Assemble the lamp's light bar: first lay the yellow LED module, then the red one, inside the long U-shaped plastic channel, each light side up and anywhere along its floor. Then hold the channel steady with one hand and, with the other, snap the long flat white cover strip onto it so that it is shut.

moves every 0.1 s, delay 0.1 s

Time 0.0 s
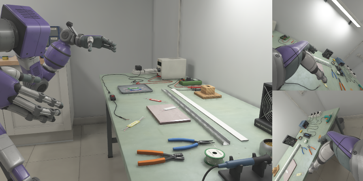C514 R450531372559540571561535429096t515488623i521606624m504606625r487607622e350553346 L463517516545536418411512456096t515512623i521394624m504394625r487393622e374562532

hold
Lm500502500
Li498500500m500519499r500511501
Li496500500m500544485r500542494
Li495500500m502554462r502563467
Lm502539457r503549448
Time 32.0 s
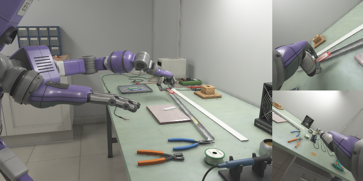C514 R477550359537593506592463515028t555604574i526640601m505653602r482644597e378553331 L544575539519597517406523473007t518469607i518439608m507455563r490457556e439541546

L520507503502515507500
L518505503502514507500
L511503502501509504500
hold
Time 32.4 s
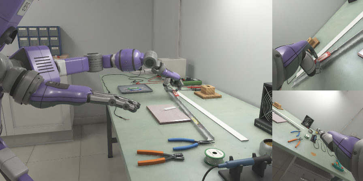C514 R478550359537593506592463515028t555604574i526640601m505653602r482644597e378553331 L552578540512598517401513494007t518469607i518439608m507455563r490457556e447537540

L500500500
hold
hold
L501504501501503502500
L502508502501506504500
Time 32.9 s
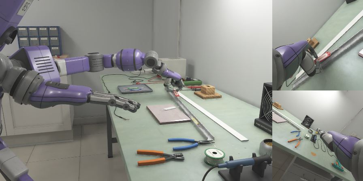C514 R478550359537593506592463515028t555604574i526640601m505653602r482644597e378553331 L553578540512598516401513495007t518469607i518439608m507455563r490457556e448537539

L502509501
L500509501
L498506500500500501500
L497504500500499503500
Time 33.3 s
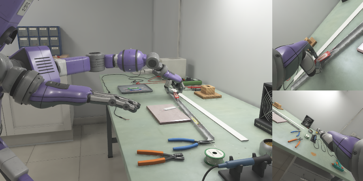C514 R478550359537593506592463515028t555604574i526640601m505653602r482644597e378553331 L553581540510598517400510501007t518469607i518439608m507455563r490457556e450536538

L499503500499498507500
L502503500499498510500
L503503500499498509500
L502503500
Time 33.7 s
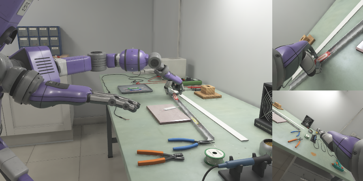C514 R477550359537593506592463515028t555604574i526640601m505653602r482644597e378553331 L552583540500599516400500499007t518469607i518439608m507455563r490457556e454535534

L503502500500499502500
L503501501
hold
hold
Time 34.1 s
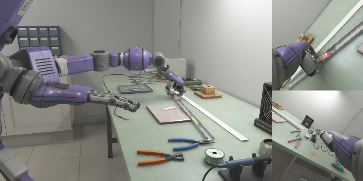C514 R478550359537593506592463515028t555604574i526640601m505653602r482644597e378553331 L553584540495599516400496497007t518469607i518439608m507455563r490457556e457534529

hold
L500500500t500497498i501504498
Lt499500500i500501500
Lt500501500i500499500
Lt500502500i500498500
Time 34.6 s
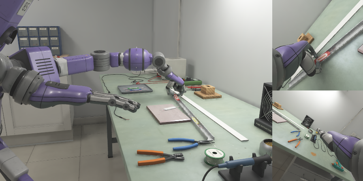C514 R478550359537593506592463515028t555604574i526640601m505653602r482644597e378553331 L553584540495599516400496497007t518469607i518439608m507455563r490457556e457534529

Lt500503500i499496500m500500501
Lt500508500i499491500m500501505r500502505
Lt499507501m500500506r500501505
Lt499504500m500500506r500501505
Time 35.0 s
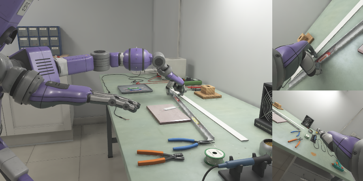C514 R478550359537593506592463515028t555604574i526640601m505653602r482644597e378553331 L553584540495599516400496497014t517473607i517434608m507456565r490457557e457534529

Lm500500506r500501505
Lm500501505r500501505
L500498500r500501504
L500494500
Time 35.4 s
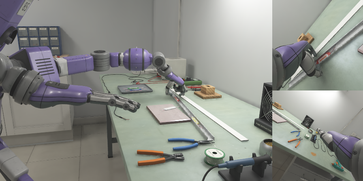C514 R478550359537593506592463515028t555604574i526640601m505653602r482644597e378553331 L553584541495599516400496497020t517477607i517429608m507456573r490459564e457534529

L500489500
L500485499500500499500
L502481494499500497500
L504478485499499494500
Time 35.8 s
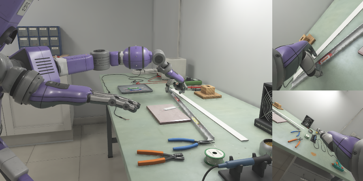C514 R478550359537593506592463515028t555604574i526640601m505653602r482644597e378553331 L554579540496599516400497497020t517478607i517429608m507457574r490460566e457532530

L507478475498498490500
L510481467497497486500
L511487462496496484500
L511495461496496484500
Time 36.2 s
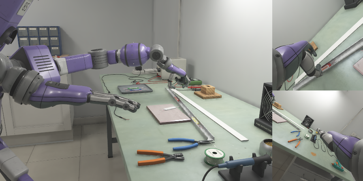C514 R477550359537593506592463515028t555604574i526640601m505653602r482644597e378553331 L557571530510599513401510494020t517478607i517429608m507457574r490460566e454532533

L512501460496496483500
L512505460496497483500
Re500500500 L510507462497497485500e504507496
L509507468497497487500
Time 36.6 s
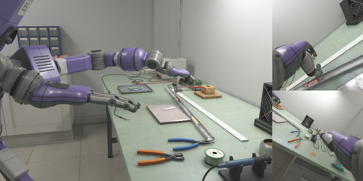C514 R477550359537593506592463515028t555604574i526640601m505653602r482644597e378553331 L562570513533594508407534488020t517478607i517429608m507457574r490460566e453534534

L507505479497498491500
L503502489498499495500
hold
hold
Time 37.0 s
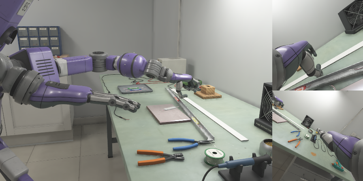C514 R478550359537593506592463515028t555604574i526640601m505653602r482644597e378553331 L565572503545589506412545484020t517478607i517429608m507457574r490460566e455535532

hold
hold
Le501495500
Re499499500 Le500491499
Re501500500 Le501489498
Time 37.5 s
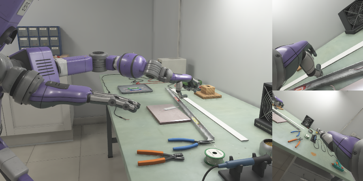C514 R478550359537593506592463515028t555604574i526640601m505653602r482644597e378553331 L565572504545589506412545483020t517478607i517429608m507457574r490460566e455535532

Le500490498
Re499498500 Le500489498
L500500500e501488496
Le501488496
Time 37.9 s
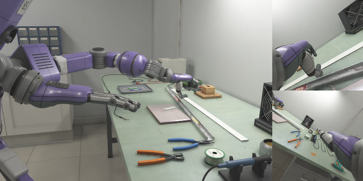C514 R478549359537593506592463515028t555604574i526640601m505653602r482644597e378553331 L565572503545589506413546483020t517478607i517429608m507457574r490460566e455530531

Le501484495
Le501482494
Le502480492
Le502481491
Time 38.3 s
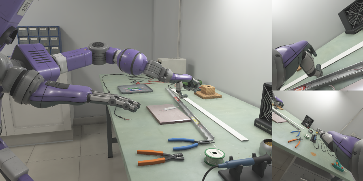C514 R477549359537593506592463515028t555604574i526640601m505653602r482644597e378553331 L565571503545589506413546483020t517478607i517429608m507457574r490460566e456524529

Le502478488
Le502480488
L500499500
hold
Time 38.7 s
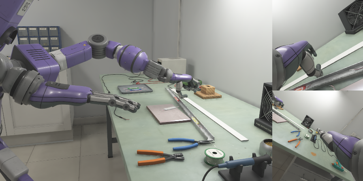C514 R478550359537593506592463515028t555604574i526640601m505653602r482644597e378553331 L565572503545589506413546483020t517478607i517429608m507457574r490460566e457515525

hold
hold
hold
R500499500
Re502502500 L500499500e499500500
